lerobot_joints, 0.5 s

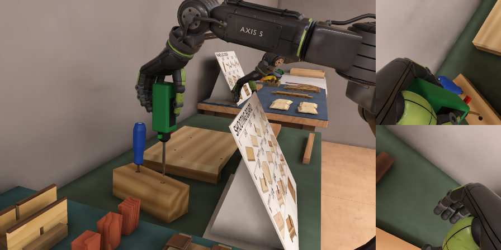R joints 60 86 -72 120 51 -58 58, 436 -400 146, 0 -1 -100, 98 -22 0, 47, tips 15 15 124, 21 78 125, 4 78 125, -12 78 122, -28 80 109. L joints 87 57 -77 71 99 -66 -26, 594 357 247, 1 3 -100, -80 61 1, 34, tips 28 -22 124, 19 -74 126, 3 -69 125, -13 -65 123, -28 -66 109. Torso joints 444. Base. Camera 414 1060 408, 17 -95 -26, -98 -19 7
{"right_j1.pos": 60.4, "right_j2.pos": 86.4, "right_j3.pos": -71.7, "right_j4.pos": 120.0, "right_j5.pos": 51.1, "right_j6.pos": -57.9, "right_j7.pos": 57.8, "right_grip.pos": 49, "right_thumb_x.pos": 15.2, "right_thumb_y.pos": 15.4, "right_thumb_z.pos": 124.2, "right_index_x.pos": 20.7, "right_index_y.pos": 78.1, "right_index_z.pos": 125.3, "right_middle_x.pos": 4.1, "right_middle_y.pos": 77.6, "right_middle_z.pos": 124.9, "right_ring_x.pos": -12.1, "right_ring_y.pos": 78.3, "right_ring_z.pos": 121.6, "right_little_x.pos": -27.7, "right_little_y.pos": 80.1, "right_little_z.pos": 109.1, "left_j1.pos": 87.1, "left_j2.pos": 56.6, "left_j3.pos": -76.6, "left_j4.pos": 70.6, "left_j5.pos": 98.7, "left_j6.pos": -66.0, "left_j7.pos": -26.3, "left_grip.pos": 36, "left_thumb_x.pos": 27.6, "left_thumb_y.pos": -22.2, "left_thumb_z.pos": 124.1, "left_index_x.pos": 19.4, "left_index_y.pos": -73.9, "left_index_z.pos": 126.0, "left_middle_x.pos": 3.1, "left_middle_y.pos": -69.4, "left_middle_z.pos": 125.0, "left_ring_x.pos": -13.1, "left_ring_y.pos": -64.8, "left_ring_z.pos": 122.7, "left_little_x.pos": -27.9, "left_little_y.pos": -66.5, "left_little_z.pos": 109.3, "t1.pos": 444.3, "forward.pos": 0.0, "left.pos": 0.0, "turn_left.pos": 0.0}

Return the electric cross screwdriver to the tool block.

{"right_j1.pos": 60.4, "right_j2.pos": 86.4, "right_j3.pos": -71.7, "right_j4.pos": 120.0, "right_j5.pos": 51.1, "right_j6.pos": -57.9, "right_j7.pos": 57.7, "right_grip.pos": 50, "right_thumb_x.pos": 15.1, "right_thumb_y.pos": 15.5, "right_thumb_z.pos": 124.2, "right_index_x.pos": 20.7, "right_index_y.pos": 78.2, "right_index_z.pos": 125.3, "right_middle_x.pos": 4.2, "right_middle_y.pos": 77.7, "right_middle_z.pos": 125.0, "right_ring_x.pos": -12.1, "right_ring_y.pos": 78.1, "right_ring_z.pos": 121.6, "right_little_x.pos": -27.6, "right_little_y.pos": 80.2, "right_little_z.pos": 108.7, "left_j1.pos": 84.3, "left_j2.pos": 57.8, "left_j3.pos": -76.2, "left_j4.pos": 72.0, "left_j5.pos": 98.8, "left_j6.pos": -63.6, "left_j7.pos": -30.1, "left_grip.pos": 20, "left_thumb_x.pos": 25.7, "left_thumb_y.pos": -39.2, "left_thumb_z.pos": 120.1, "left_index_x.pos": 19.9, "left_index_y.pos": -61.7, "left_index_z.pos": 123.7, "left_middle_x.pos": 3.9, "left_middle_y.pos": -64.8, "left_middle_z.pos": 123.0, "left_ring_x.pos": -13.0, "left_ring_y.pos": -64.4, "left_ring_z.pos": 122.6, "left_little_x.pos": -27.8, "left_little_y.pos": -66.4, "left_little_z.pos": 109.3, "t1.pos": 444.4, "forward.pos": 0.0, "left.pos": 0.1, "turn_left.pos": 0.0}
